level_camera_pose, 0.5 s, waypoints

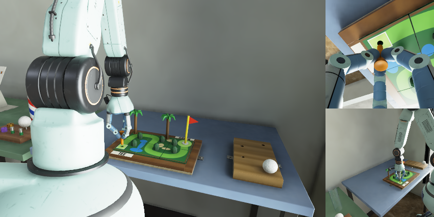R -141 337 757, 3 100 -2, 97 -2 25, 4, tips 0 -9 146, 9 6 146, -9 6 145. Base. Camera 410, 1 29 96, 100 -4 0
R465584439503600498597498525004t500500500i500500500m500500500 B500500500

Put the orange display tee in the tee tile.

R465586439502600502597498525000t500508496i488493493m512494493
